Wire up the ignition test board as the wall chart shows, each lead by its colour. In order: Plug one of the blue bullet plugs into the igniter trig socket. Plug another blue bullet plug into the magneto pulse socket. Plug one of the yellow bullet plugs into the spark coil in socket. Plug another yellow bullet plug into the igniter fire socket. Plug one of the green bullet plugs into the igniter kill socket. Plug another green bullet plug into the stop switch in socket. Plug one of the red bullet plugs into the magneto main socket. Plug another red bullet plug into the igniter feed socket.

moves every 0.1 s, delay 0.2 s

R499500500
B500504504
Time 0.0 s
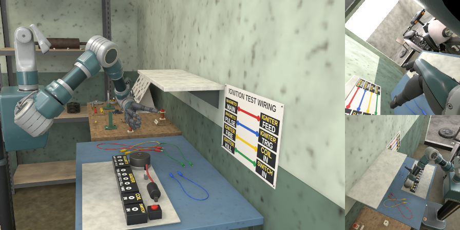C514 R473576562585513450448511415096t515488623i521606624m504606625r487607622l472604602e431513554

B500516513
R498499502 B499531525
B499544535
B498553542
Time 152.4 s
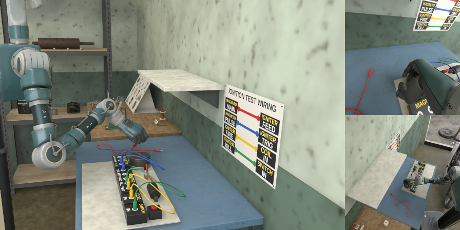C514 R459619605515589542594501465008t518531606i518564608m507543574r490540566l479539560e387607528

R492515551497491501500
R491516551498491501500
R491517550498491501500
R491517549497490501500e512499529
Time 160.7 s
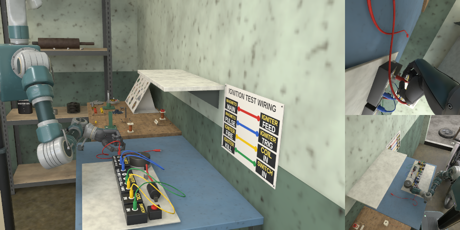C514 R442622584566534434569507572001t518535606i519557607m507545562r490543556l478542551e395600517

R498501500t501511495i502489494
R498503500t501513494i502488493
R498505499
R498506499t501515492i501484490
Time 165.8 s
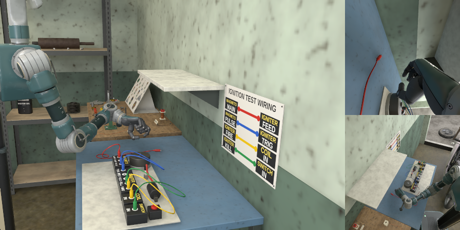C514 R464620621536568436593465515008t517530606i518564608m506543574r490540566l479539560e393606574

R512506510514511495500e515490514
R511506509514512495500e516490512
R511506508514512495500e517489510
R509506507514511496500e515490508
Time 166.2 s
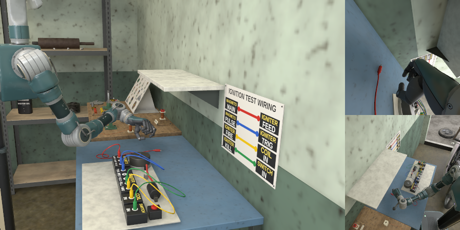C514 R470624627530578446591459491008t517530606i518564608m506543574r490540566l479539560e398602581

R508506506514511496500e514490506
R507507505514511495500e511492506
R507507504514512495500e507493507
R506507503515512496500e508494505
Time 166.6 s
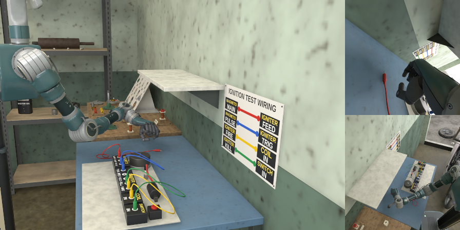C514 R474627630527587459585458467008t517530606i518564608m506543574r490540566l479539560e404598584

R505506503515511496500e507495504
R505506502514511495500e503497504
R504507501514511495500e503497502
R503506500514511496500e505497499
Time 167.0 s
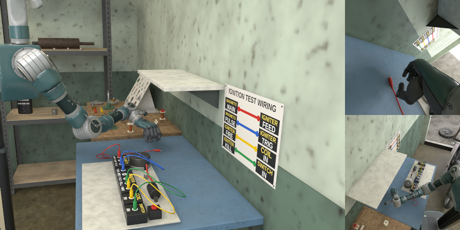C514 R477631632526593474575464444008t517530606i518564608m506543574r490540566l479539560e406596586

R503505500514511496500e502499499
R502506500514511496500e498501501
R500506500515511495500
R500505499515511495500
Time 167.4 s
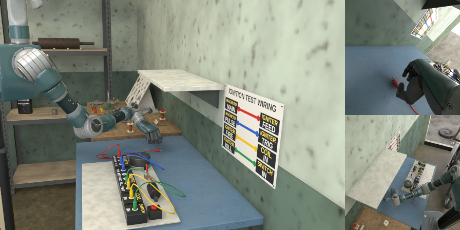C514 R479633633528595488564473428008t517530606i518564608m506543574r490540566l479539560e407596585

R500505498514511496500e498502496
R500504498513510496500e503501493
R500503498512509497500e501502494
R499502499510507498500
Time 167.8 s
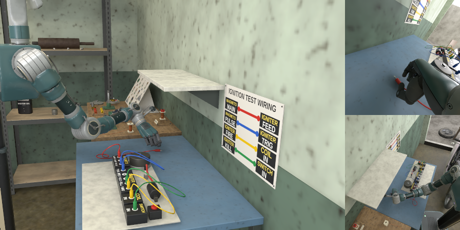C514 R480636633533594506548489413008t517530606i518564608m506543574r490540566l479539560e405598583

R498501500507505498500
R498501500
hold
R499499500
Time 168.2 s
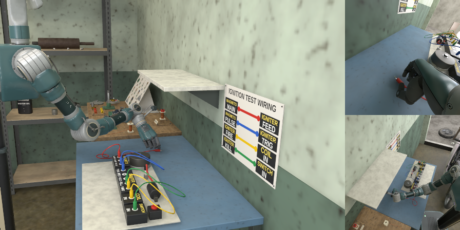C514 R480637633536592515539500408008t517530606i518564608m506543574r490540566l479539560e404599582

hold
hold
hold
R498505500
R497510500
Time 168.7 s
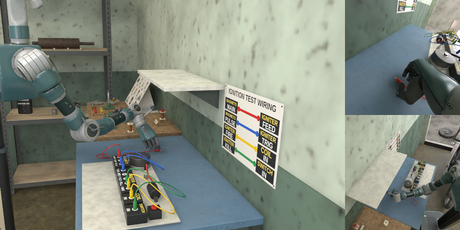C514 R480637633536592515539500408008t517530606i518564608m506543574r490540566l479539560e404599582

R497511501
R498509501
R499506500
R499503500
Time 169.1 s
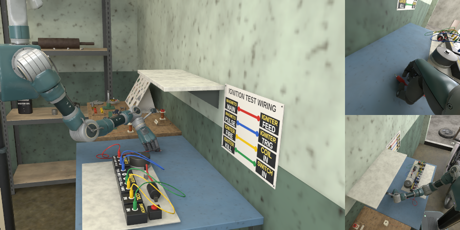C514 R480642633536592515539499408008t517530606i518564608m506543574r490540566l479539560e403599583

hold
R498500500
Rt500502501i500497500
Rt500504501i500495500
R499500500t500504500i500495500
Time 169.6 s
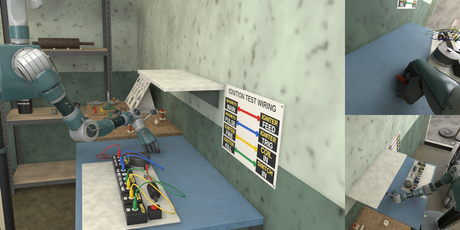C514 R480643633536592515539499408008t517530606i518564608m506543574r490540566l479539560e403599583

Rt500503500i501495500
Rt500499499i500499499
Rt501502498i501496497m500500499r500500499l500501499
Rt501507496i501492495m500500497r500500497l500500497
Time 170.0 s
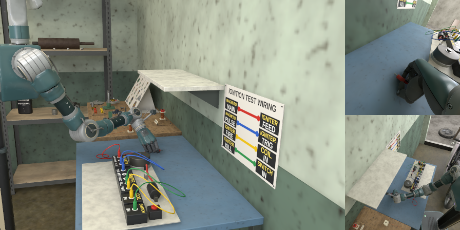C514 R480643633537592515539500408003t517533607i518559608m506543574r490540566l479539560e403599583

Rt501510495i502490495l501500497
Rt500505498i501495498m500500497r500500497l501500497
Rt500503499i500496499m500500497r500500497l501501497
Rt501503500m500500497r500500497
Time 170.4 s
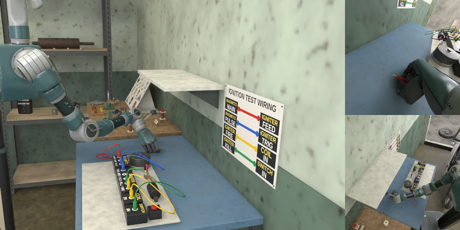C514 R480643633536592515539499408000t517535605i519557607m506543571r490540564l479539557e403599583

Rt501503499m500500497r500500497l500500498
Ri501496498m500500497r500500497l500500498
R499498500t501504498i501495497m500500497l500500498
R499491500499499500500t501506498i501494497m500500497r500501498l500501498
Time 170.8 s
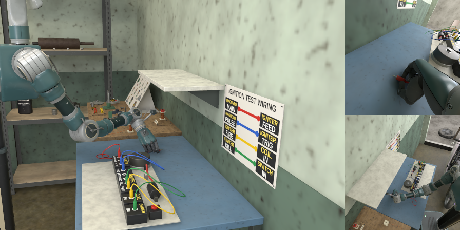C514 R480643633536592515539499408001t517535606i518557608m506543567r490540560l479540554e403599583

R499481500497497499500
R499471499494493497500t501507497i501492496m500501498r499501498
R499466498491490496500r499501499l500501499
R499464495488488496500e510499486
